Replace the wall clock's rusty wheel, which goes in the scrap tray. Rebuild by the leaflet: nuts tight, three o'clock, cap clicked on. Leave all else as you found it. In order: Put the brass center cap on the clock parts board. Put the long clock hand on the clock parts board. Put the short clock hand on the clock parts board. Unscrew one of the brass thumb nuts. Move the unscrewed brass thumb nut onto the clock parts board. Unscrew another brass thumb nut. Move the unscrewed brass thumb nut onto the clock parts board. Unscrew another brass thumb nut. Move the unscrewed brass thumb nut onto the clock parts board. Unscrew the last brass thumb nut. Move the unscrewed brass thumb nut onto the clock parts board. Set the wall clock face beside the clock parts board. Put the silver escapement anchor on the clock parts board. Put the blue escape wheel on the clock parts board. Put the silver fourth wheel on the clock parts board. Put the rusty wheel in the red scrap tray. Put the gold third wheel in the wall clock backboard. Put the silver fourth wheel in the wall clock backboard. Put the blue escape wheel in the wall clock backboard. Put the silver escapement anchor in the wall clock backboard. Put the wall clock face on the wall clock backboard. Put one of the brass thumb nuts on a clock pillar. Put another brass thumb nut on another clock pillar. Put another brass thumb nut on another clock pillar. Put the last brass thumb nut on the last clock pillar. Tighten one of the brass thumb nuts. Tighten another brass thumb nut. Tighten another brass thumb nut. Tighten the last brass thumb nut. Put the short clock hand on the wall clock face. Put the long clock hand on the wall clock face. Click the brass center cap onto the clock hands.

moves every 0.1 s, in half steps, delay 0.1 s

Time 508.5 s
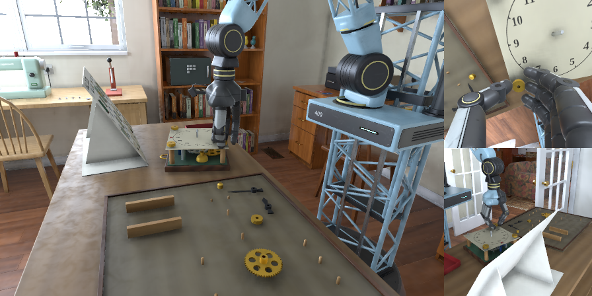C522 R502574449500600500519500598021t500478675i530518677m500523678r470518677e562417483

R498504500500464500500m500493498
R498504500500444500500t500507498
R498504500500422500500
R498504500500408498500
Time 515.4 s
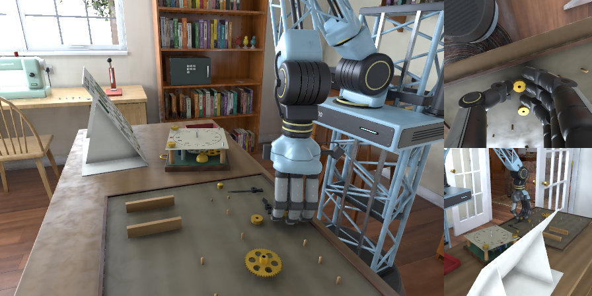C522 R538591382500600495498495400022t500479675i530515676m500525679r470515676e535440463

Ri500502500r500502500
Rt500498501m500500499
Rt500496500i500503500m500502499r500503500
Rt500490501i500508501m500505500r500508501
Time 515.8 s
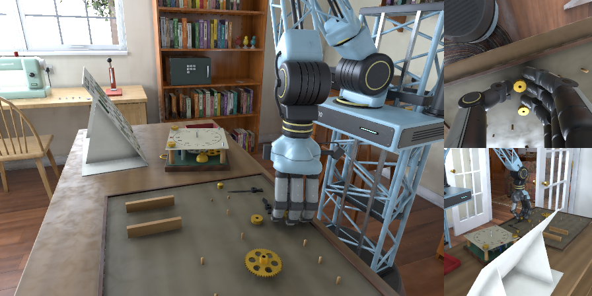C522 R538591382499600495498495400024t500479675i530516676m500526679r470516676e535440463

Rt500487501i500510501m500507500r500510501
Rt500486501i500509501m500504500r500509501
Rt500487501i500506501m500501500r500506501
Rt500490501m500497500
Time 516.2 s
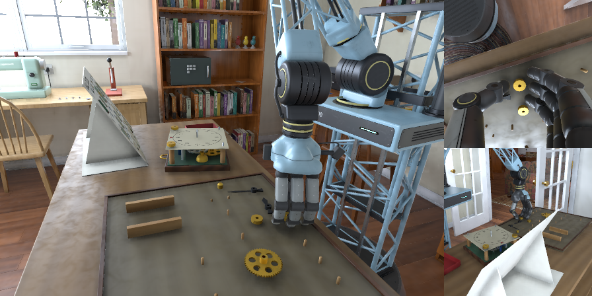C522 R538591382499600495498495400038t500471675i530526677m500532678r470526677e535440463

hold
Ri500501500
Rt500495502
Rt500496502m500499500
Rt500497502
hold
R498498502t500498502
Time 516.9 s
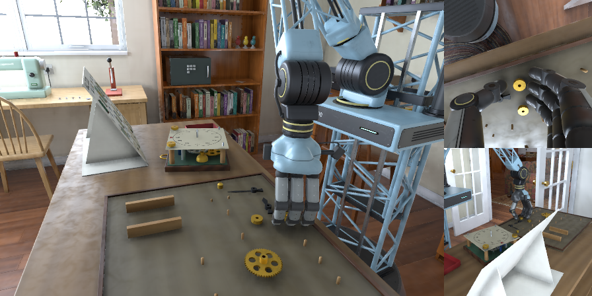C522 R538590382499600495498495400038t500467676i530528678m500529678r470528678e535439463

R496482500
R494454502500502500500t500501500i500501500r500501500
R492422504500508500500t500503499
R485404511500522498500t500504499e567434564
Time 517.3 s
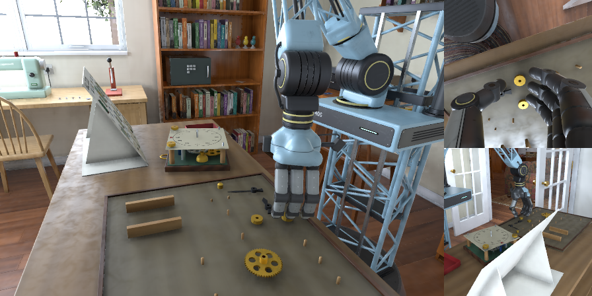C522 R537584383499600495497495400040t500465677i530528678m500529678r470528678e537437466

R469402524500544496500t500503499e576432566
R450414539500570496500e583434561
R435432550502594494500
R427454560502610494500
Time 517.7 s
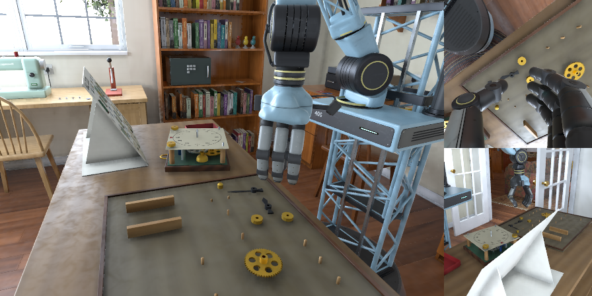C522 R531565388499600495461495408037t500468676i530529678m500529678r470529678e548427477

R420476564502616494500
R420492566502618494500e557468517
R420500566502618496500e545476513
R418502565502618496500e540478508
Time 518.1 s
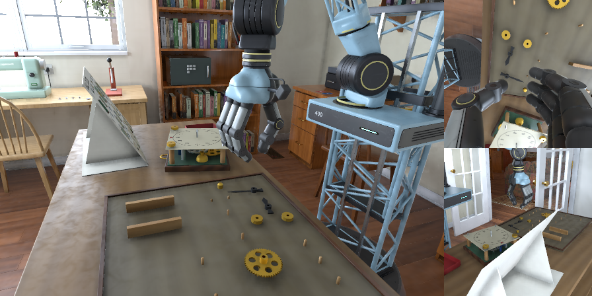C522 R513560403500600497403499475037t500468676i530529678m500529678r470529678e557421480

R420502566502618496500e538480504
R420502566502618498500e532482504
R420504566502618498500
R422504566502618498500
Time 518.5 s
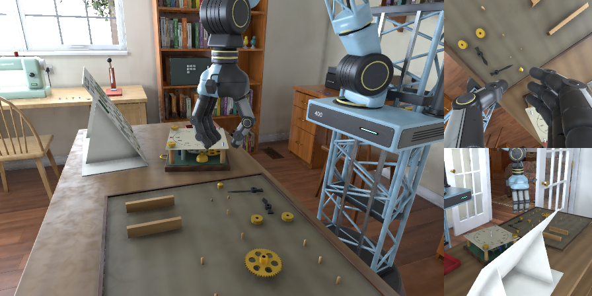C522 R500560415500600497411501546037t500468676i530529678m500529678r470529678e558420480

R420504564502618498500
R420504566502618498500
R420502566504618500500e510496501
R420502566504618500500
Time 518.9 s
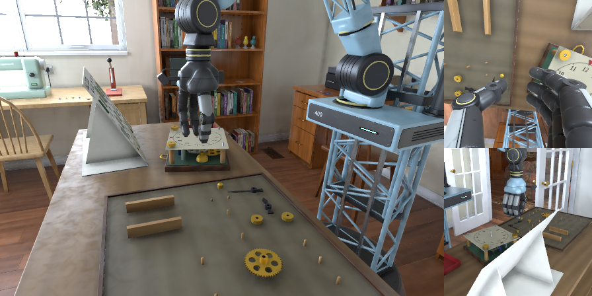C522 R484560428501600498474502597037t500468676i530529678m500529678r470529678e556421478

R420504564502618500500
R422510562502614500500
R427520560502608500500
R441530547502586500500
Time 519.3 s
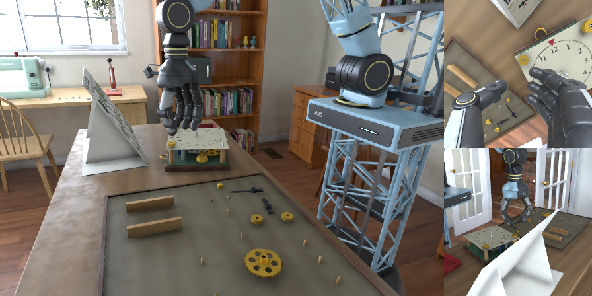C522 R469560441500600499553501585036t500468676i530529678m500529678r470529678e551424476

R466542526502548500500e494504500
R488538507e502496506
R498524500
hold
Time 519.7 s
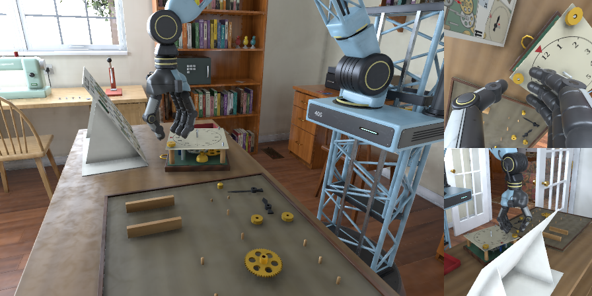C522 R463567446500600499576500565036t500468676i530529678m500529678r470529678e545429474

hold
hold
R498516500
R498528502t500502500i500499500m500498500r500498500
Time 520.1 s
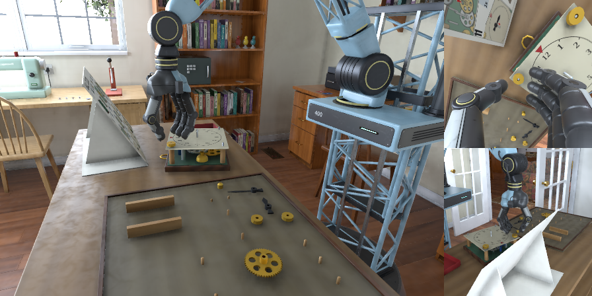C522 R463567446500600500575500566036t500468676i530529678m500529678r470529678e545429474

R498536502t500505500i500495500m500494500r500495500
R496532500t500509500i500492500m500493500r500492500
R498520500t500511500i500489500r500489500
R498510500500496500500t500505500i500495500m500494500r500495500
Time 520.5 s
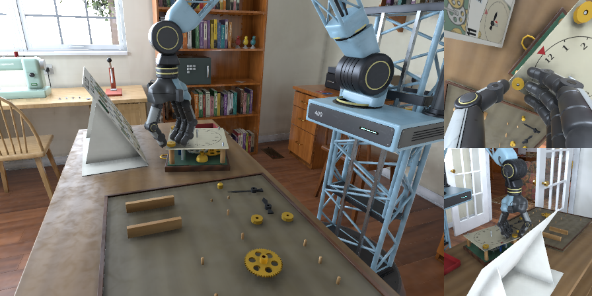C522 R463573446500600500575500566026t500474676i530524678m500523678r470523678e542431473

R498504500500494500500t500505500i500495500m500499500r500495500
R496504500500490500500t500503499i500500499m500498499r500500499
R496504498500482500500t500510497i500497499m500495498r500497499
R498504500500472500500t500514494i500495498m500491497r500495498
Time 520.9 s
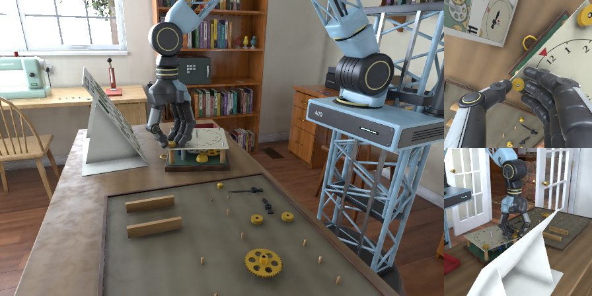C522 R463573446500600500572500570022t500477676i530519677m500522678r470518678e542431473

R498504500500460500500t500515494i500494498r500494498
R500504500500446500500t500515494i500494498m500489497r500494498
R500504500500424500500t500514495i500497499e514484543
R500504500500408500500
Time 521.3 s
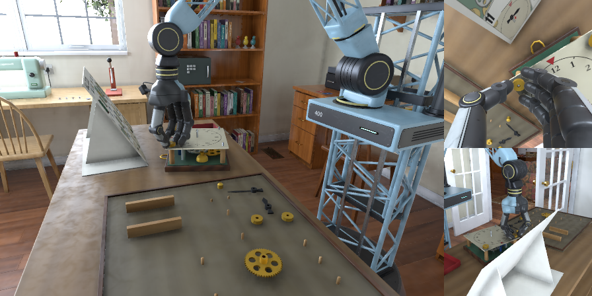C522 R463573446500600500547501588019t500480675i530513675m500522678r470512676e541431475

R498504502500398500500i500499500m500488496
R500504502500396500500
R498504502500396498500m500487496e509490553
R498504502500398498500r500499500
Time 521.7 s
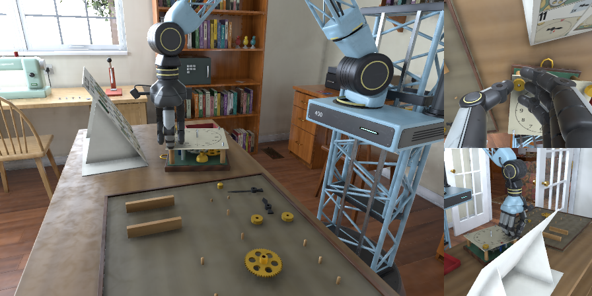C522 R463573446499600500479500598018t500480675i530512675m500522679r470511675e539432483

R496504502500398500500
R496504502500398500500e509492553
R496504502500396500500
R494504504500396500500
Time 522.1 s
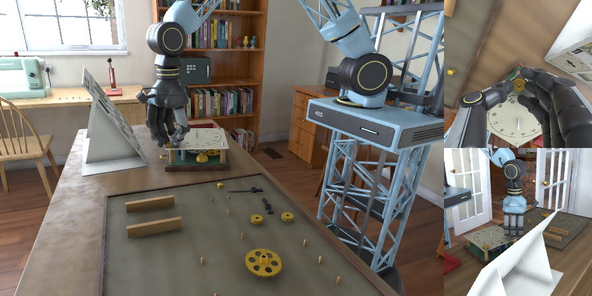C522 R463573446500600500420500560018t500480675i530511675m500522679r470510675e536434491

R494504502500396500500e507498554
R494506502500398500500
R494506502500398500500i500499500m500487496
R494504500500398500500e505502554
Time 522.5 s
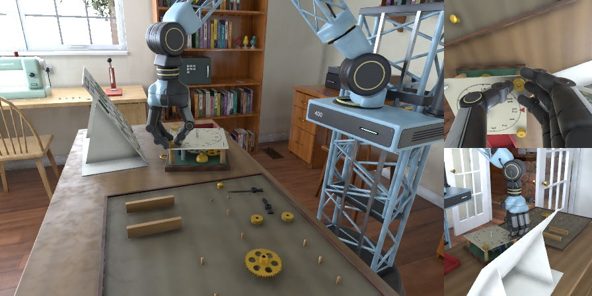C522 R463573446500600500400500493018t500480675i530511675m500522679r470510675e533437500

R494506500500396498500
R494506500498396498500
R494506498498396500500
R494504498500398500500e503510556
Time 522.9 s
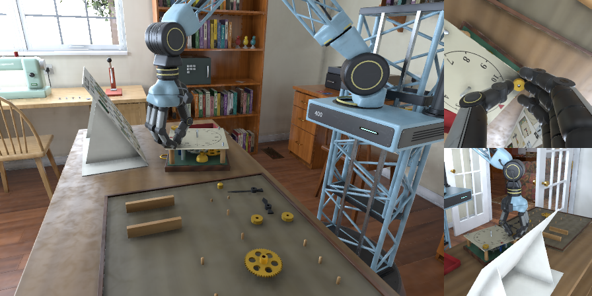C522 R463573447500600500429500429018t500480675i530511675m500522679r470510675e530442510

R494506498500396500500
R494506498500396500500
R496506496498398500500e503516554
R496506496500400500500
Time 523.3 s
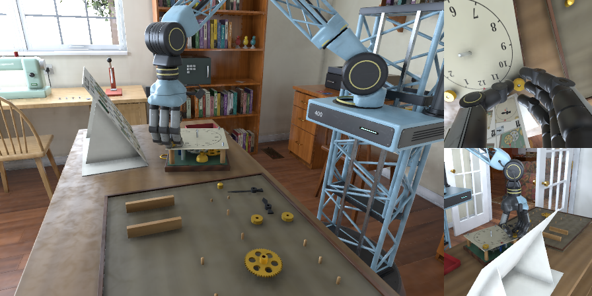C522 R463573447500600500493500400018t500481675i530510675m500522679r470510675e526447519

R496506496500400500500e501522554
R498506496500400500500
R498506496500400500500
R498506494500402500500m500485495e501524548
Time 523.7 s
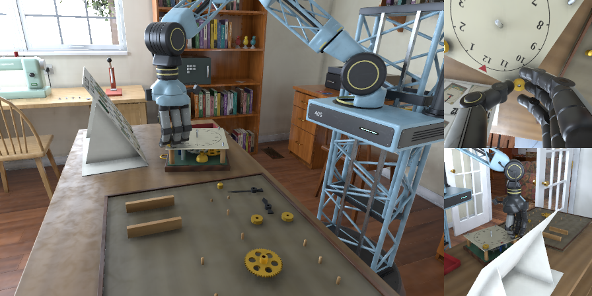C522 R463573447500600500558500419018t500481675i530510675m500523679r470510675e523455527

R498506496500402498500
R500506496500404498500t500509497m500490497
R500506496500416500500t500503499m500497499e504518540
R500506496500436500500t500499500m500501500
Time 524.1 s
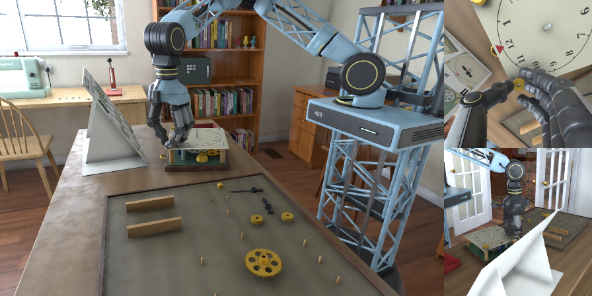C522 R463573446500600500596501473019t500480675i530510675m500522679r470510675e519463534

R500506498500464498500i500501500r500501500
Ri500502500m500501500r500502500
Rt500500499m500501500
Rt500498499i500504500m500504500r500504500
